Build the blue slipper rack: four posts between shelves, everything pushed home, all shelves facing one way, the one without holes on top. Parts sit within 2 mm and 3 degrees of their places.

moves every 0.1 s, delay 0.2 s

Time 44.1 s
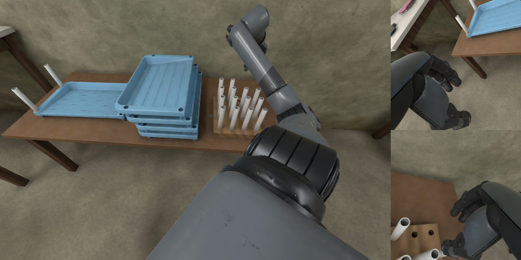C548 R561585426499600500566501575042t517518623i526576625m506576625r487540566e573580332 L350571291500600500565500424045t517484623i526422624m506422624r485421621e385554189 E450550

L498501500
hold
hold
hold
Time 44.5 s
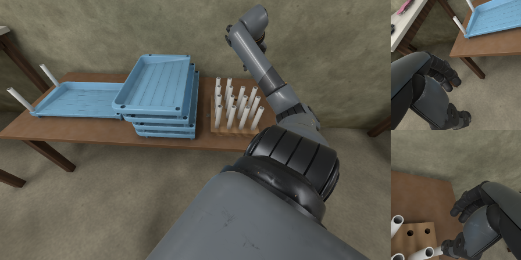C548 R561585426500600500566500575042t517518623i526576625m506576625r487540566e573580332 L350572291500600500565500424045t517484623i526422624m506422624r485421621e386554189 E450550

hold
hold
hold
hold
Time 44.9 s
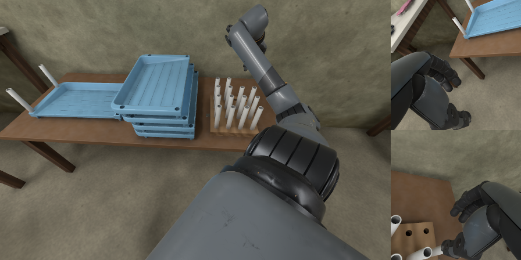C548 R561585426500600500567500575042t517518623i526576625m506576625r487540566e573580332 L350572291500600500565500424045t517484623i526422624m506422624r485421621e386554189 E450550

R513500490500503500500
R525503481500507500500
R531512476500509500500
R529520478500508500500
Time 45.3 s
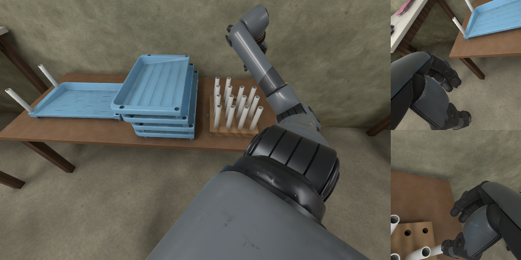C548 R565585423500600500569500573042t517518623i526576625m506576625r487540566e575582329 L350572291500600500565500424045t517484623i526422624m506422624r485421621e386554188 E450550

R518529486499505500500
R506533495e504511485
R501523499
hold
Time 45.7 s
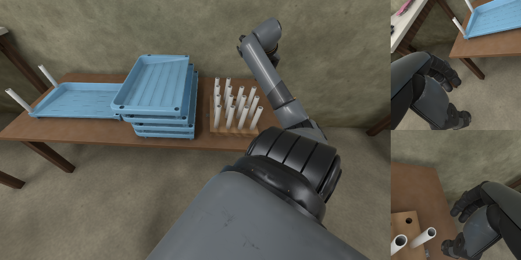C548 R574595416499600500575501566042t517518623i526576625m506576625r487540566e578588321 L350572291500600500565500424045t517484623i526422624m506422624r485421621e385554189 E450550

hold
hold
R497508506
R495516511501500499500
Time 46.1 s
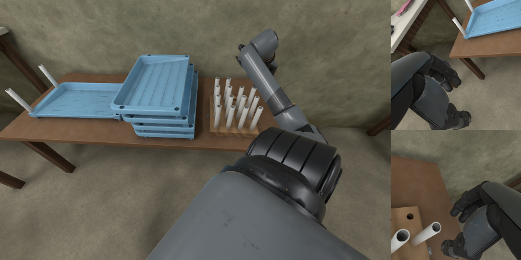C548 R574599416500600499575501566042t517518623i526576625m506576625r487540566e578589320 L350572291500600500565500424045t517484623i526422624m506422624r485421621e386554189 E450550

R495522511
R497525507
R499526503
R500526501t500502500i500498500m500497500
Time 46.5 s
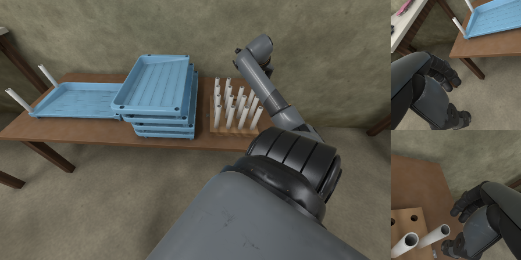C548 R573606420501600500575500566042t517518623i526576625m506576625r487540566e576591321 L350572291500600500565500424045t517484623i526422624m506422624r485421621e386554188 E450550

R500525500t500508500i499492500m500491500
R500521500t500512500i499488500m500488500
R500513499t500511500i499488500m500488500
Rt500508500i500495500m500494500
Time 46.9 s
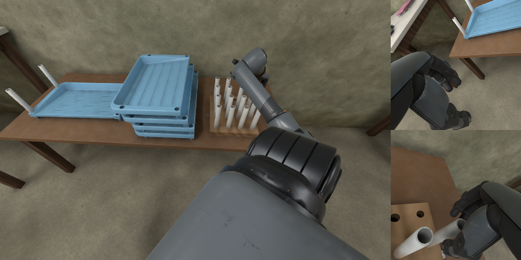C548 R573617420501600500575500566032t517522623i526571625m506570625r487540566e575594318 L350572291500600500565500424045t517484623i526422624m506422624r485421621e386554189 E450550

Rt500502500i500496500m500496500
Rt501507498i500495499m500495498
Rt503526490i499486495m500486493r500500498
Rt506540479i498479491m500479488r500500497
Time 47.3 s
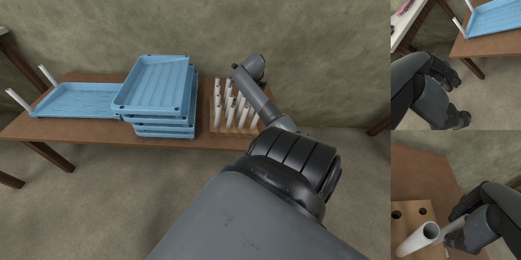C548 R573619420501600500575499566016t517530624i525562625m506562625r487540566e575594318 L350572291500600500565500424045t517484623i526422624m506422624r485421621e386554189 E450550

Rt504535483i499482492m500482490
Rt504533485i499482493m500481491r500500497
Rt504530487i499483494m500482492r500500497
R500498500t503527489i499485495m500484493r500500497
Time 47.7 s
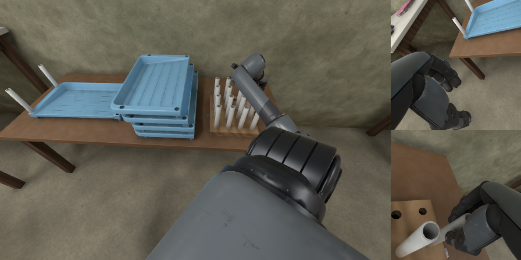C548 R573619420501600500575499566012t517532623i525561624m506561624r487540563e575594318 L350572291500600500565500424045t517484623i526422624m506422624r485421621e386554189 E450550

R500489500t503522492i499488496m500487494r500500497e503495503
R500477500t503525490i499486495m500485493e504492505
R500465500t506539479i498478490m500478488r500501498e503489509
R499457500t508546471i498474487m500474484r500501498e502487512
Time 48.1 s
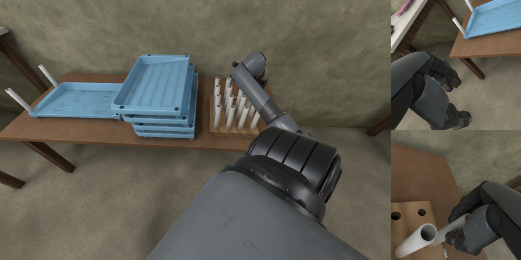C548 R573614420501600500575499566013t517532623i525561625m506561625r487540559e576592319 L350572291500600500565500424045t517484623i526422624m506422624r485421621e386554188 E450550

R500450500t508548471i498472487m500472484e501484515
R500447500t508547471r500501499e500481517
R500446500r500501499e500479518
R500446500e499477519
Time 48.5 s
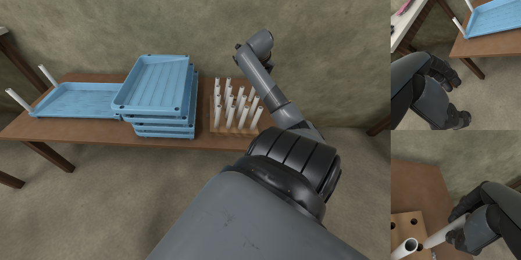C548 R573594420500600500575499566012t516533623i525560625m506561625r487541558e577586325 L350572291500600500565500424045t517484623i526422624m506422624r485421621e386554189 E450550

R501445500e498474519
R502447501e498472518
R507456506500501500500
R511469511500502500500
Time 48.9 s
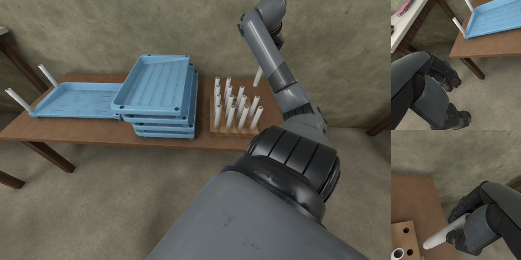C548 R573573420500600500575500566012t515533623i525560625m506561625r487542557e576578331 L350572291500600500565500424045t517484623i526422624m506422624r485421621e386554189 E450550

R508484509500502500500
R503495503
hold
R500500500
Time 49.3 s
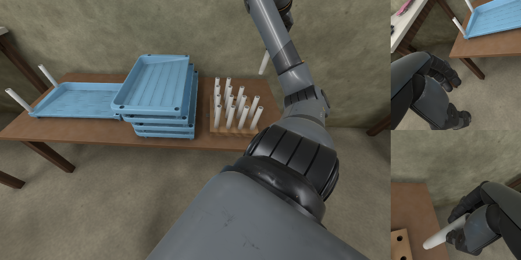C548 R576562423500600500577500564012t515533623i525560625m506561625r487542557e575568337 L350571291500600500565500424045t517484623i526422624m506422624r485421621e386554189 E450550

B500500501
B504500507
B511500518
B520501531
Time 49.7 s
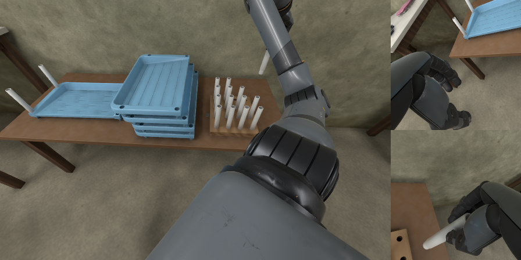C548 R576562423500600500577500564012t515533623i525560625m506561625r487542557e575568337 L350571291500600500565500424045t517484623i526422624m506422624r485421621e385554189 E450550

R496500501t510547470m500471482r500501499 L497503499 B527501539
R496500501 B534501545
B539501551
B542501561
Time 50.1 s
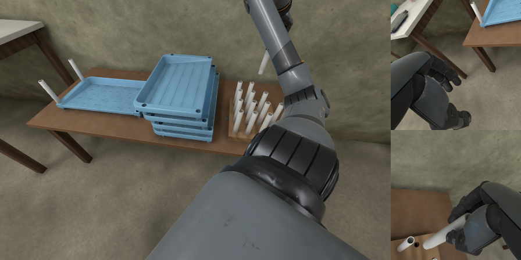C548 R576562423500600500577500564011t516533623i525560625m506561625r486543556e575568337 L350572290500600500565500424045t517484623i526422624m506422624r485421621e386554188 E450550

R498499500 L498500499 B544502568
B546502572
B546502571
L500501500 B544502568
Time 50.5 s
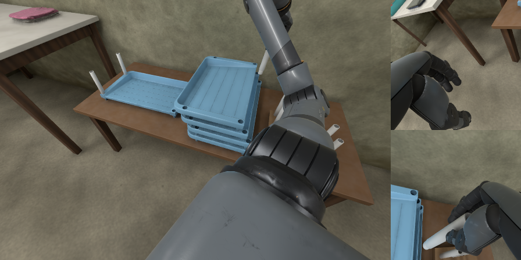C548 R575562423500600500577500564011t516533623i525560625m506561625r486543556e575568337 L350571290500600500565500424045t517484623i526422624m506422624r485421621e386554188 E450550

B540501563
B535501556
B529501546
B522500537
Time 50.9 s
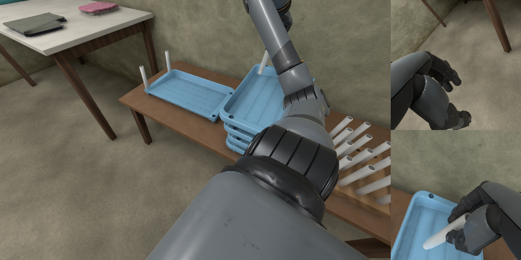C548 R576562423501600500577500564011t516533623i525560625m506561625r486543556e575568337 L350572290500600500565500424045t517484623i526422624m506422624r485421621e386554188 E450550

R502500499 L501499500 B514500523
L502498501 B506500511
R504500498 L503498501
hold
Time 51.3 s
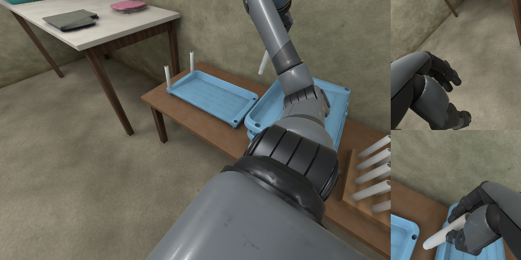C548 R576562423501600500577499564011t516533623i525560625m506561625r486543556e575568336 L350572291500600500565500424045t517484623i526422624m506422624r485421621e386554188 E450550

hold
hold
L499500500
hold
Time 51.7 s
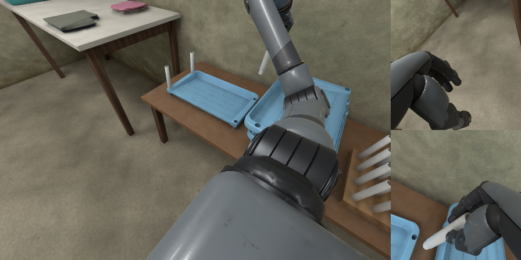C548 R576562423500600500577500564011t516533623i525560625m506561625r486543556e575568336 L350572291500600500565500424045t517484623i526422624m506422624r485421621e386554189 E450550

hold
hold
Rt511547471i498472486
R501500500
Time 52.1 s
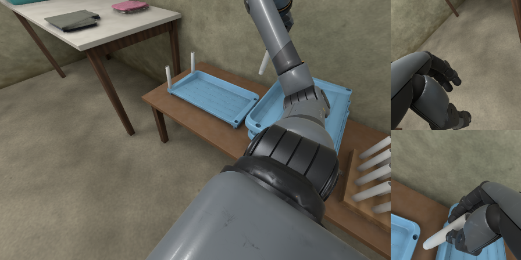C548 R576562423500600500577500564011t516533623i525560625m506561625r486543556e575568336 L350571291500600500565500424045t517484623i526422624m506422624r485421621e386554189 E450550

R509503507500502500500
R520508516500504500500
R526521520500505500500
R526535520500506500500
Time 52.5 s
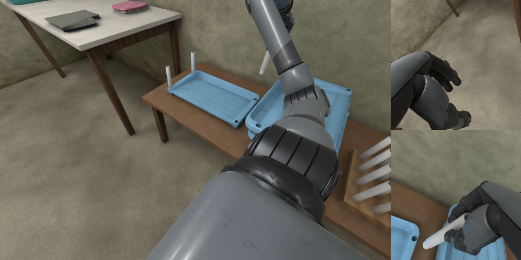C548 R580563427500600500579500562011t519532623i525560625m506560625r486543556e575567337 L350571291500600500565500424045t517484623i526422624m506422624r485421621e386554189 E450550

R522545517501506500500
R516550512501505500500
R510553507500504499500e500518492
R506554505500503500500e501517491
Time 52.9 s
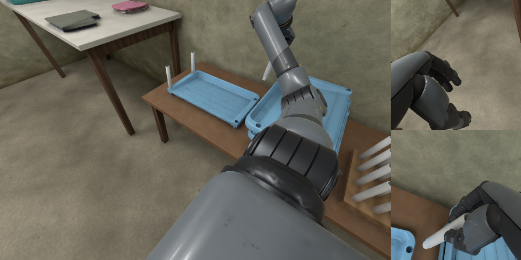C548 R590581434500600500583500555011t519532623i525560625m506560625r486543556e574570337 L350571291500600500565500424045t517484623i526422624m506422624r485421621e386554189 E450550

R503549503501502500500t506544475i498474488m500475485
R501540501t504538481i498477490m500478488
R500524499t504535483i498479491m500479488
R500508499
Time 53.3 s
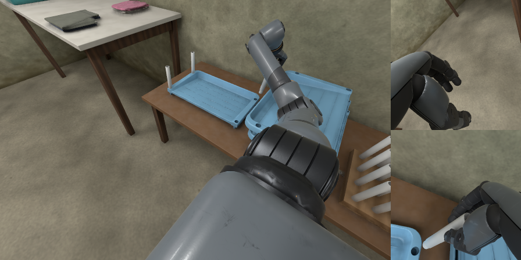C548 R591602435500600500585500552012t518532623i525560625m506560625r486543556e573578333 L350571291500600500565500424045t517484623i526422624m506422624r485421621e386554189 E450550

R500500500
hold
hold
R495502500
R488504499500500499500
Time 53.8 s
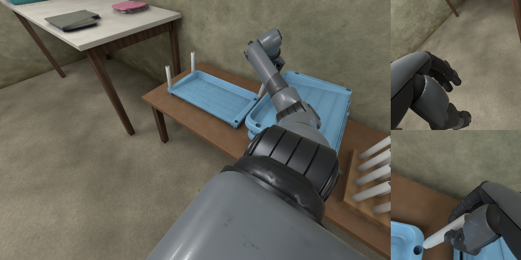C548 R591604435500600500585499552012t518532623i525560625m506560625r486543556e573579333 L350571291500600500565500424045t517484623i526422624m506422624r485421621e386554189 E450550

R487506499501500498500
R490507499
R496507499t503535484
R500506499
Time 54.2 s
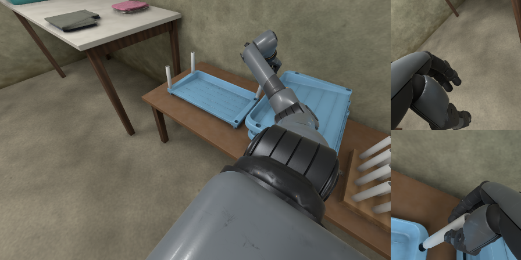C548 R587606435502600501585497552012t518532623i525560625m506560625r486543556e572581332 L350571291500600500565500424045t517484623i526422624m506422624r485421621e386554189 E450550

R502506499
R502506500
R501506500
R500506500
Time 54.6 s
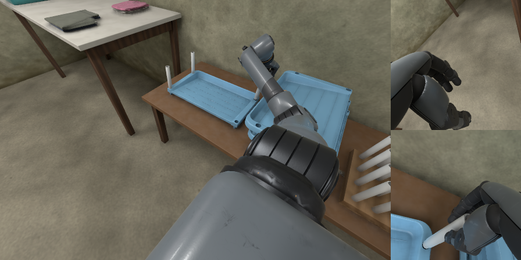C548 R587609435502600501585497552012t517531623i525560625m506560625r486543556e572582332 L350571291500600500565500424045t517484623i526422624m506422624r485421621e386554189 E450550

R500504500
hold
hold
R500502500t502523492i499487496m500487494
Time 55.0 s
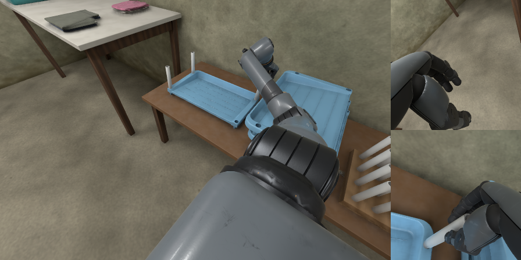C548 R587611435502600501585497552012t517531623i525560625m506560625r486543556e572582332 L350571291500600500565500424045t517484623i526422624m506422624r485421621e386554189 E450550

R500504500t500504499i500498499m500498499
R501505500499500501500t500499500i500501500m500501500
R501505500500500500500t500499500i500502500m500501500
R500508500501500498500t500499500i500502500m500502500
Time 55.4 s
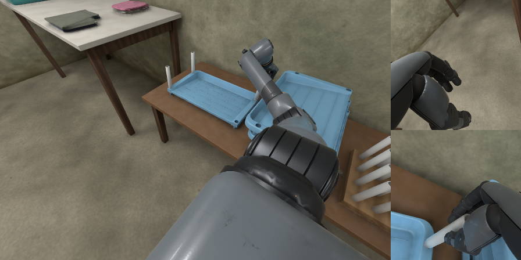C548 R587613435501600501585498552015t517529624i525561625m506561625r486543556e572583332 L350571291500600500565500424045t517484623i526422624m506422624r485421621e386554189 E450550

R500512500503500496500t500498500i500502500m500502500
R500515500504500494500t500494499i501507499m500508499r500499503
R500517500504500493500t500489500i501511500m500512499r500498506
R500517500504500493500i501511500m500511499r500498507
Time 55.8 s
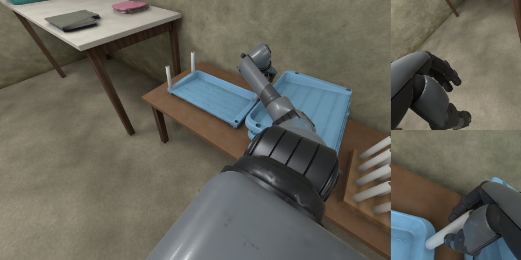C548 R588617435507600504585492552022t517526623i525565625m506565625r486543557e572585330 L350571291500600500565500424045t517484623i526422624m506422624r485421621e386554189 E450550

R500514500503500495500r500498506
R500513499t500498500r500499505
R500513500501500499500
R500516499
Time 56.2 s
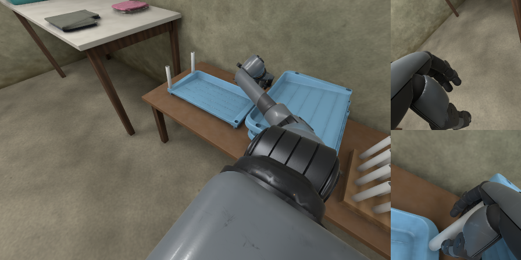C548 R588623435515599509584483552042t517518624i526575625m506576624r487540565e572588328 L350571291500600500565500424045t517484623i526422624m506422624r485421621e386554189 E450550

R500521499e500502498
hold
R501520499
hold
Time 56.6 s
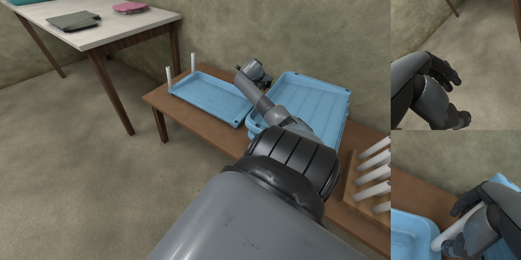C548 R588624437516598511584481551042t517518623i526576625m506576624r487540566e572588329 L350572291500600500565500424045t517484623i526422624m506422624r485421621e386554190 E450550

hold
R501505499
R501489500
R501469501497500503500
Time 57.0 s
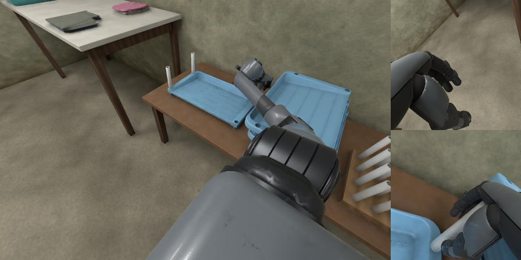C548 R588624436515598510584482551042t517518623i526576625m506576624r487540566e572588329 L350572291500600500565500424045t517484623i526422624m506422624r485421621e386554189 E450550

R500450500497500505500
R500442499496500506500
R502445497495501507500
R511452490496502507500e507479507
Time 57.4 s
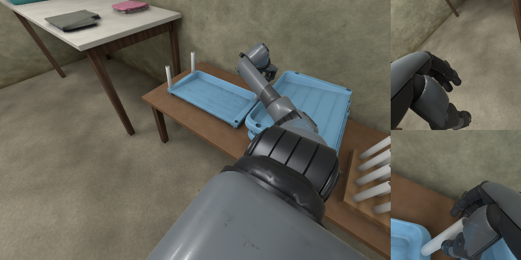C548 R588606435509599505585490552042t517518623i526576625m506576624r487540566e573582332 L350571291500600500565500424045t517484623i526422624m506422624r485421621e386554189 E450550

R521459481497504506500
R531470471498506503500
R537480465498507501500
R540487463499507500500
